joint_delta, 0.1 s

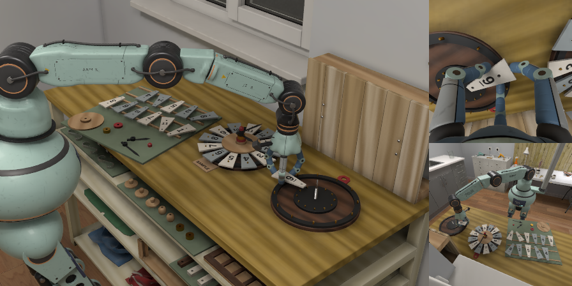R joints 36 79 30 4 69 -80, 562 -412 51, -1 4 -100, 74 67 2, 39, tips 0 -27 146, 23 13 146, -24 14 146. Torso joints 318. Base. Camera -423 -1383 974, 52 68 -51, 80 -61 0

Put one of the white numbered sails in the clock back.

R497506488494510511485t500510497i490494496m512492495 B500500500
